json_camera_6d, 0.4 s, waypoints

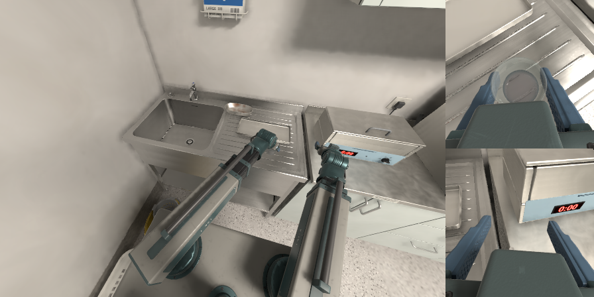R 524 -7 750, 47 -24 85, 84 42 -35, 80. L 284 -9 839, 43 15 89, 71 55 -44, 57. Camera 738, 0 -63 -77
{"right": {"position": [0.524, -0.007, 0.750], "rotation": [0.273, -0.873, -0.404, 0.837, 0.423, -0.347], "gripper": 0.080}, "left": {"position": [0.284, -0.009, 0.839], "rotation": [0.551, -0.824, -0.130, 0.713, 0.546, -0.439], "gripper": 0.057}}

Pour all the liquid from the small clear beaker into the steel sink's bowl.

{"right": {"position": [0.524, -0.007, 0.751], "rotation": [0.273, -0.873, -0.405, 0.838, 0.423, -0.346], "gripper": 0.080}, "left": {"position": [0.284, -0.009, 0.839], "rotation": [0.551, -0.824, -0.129, 0.714, 0.546, -0.439], "gripper": 0.053}}
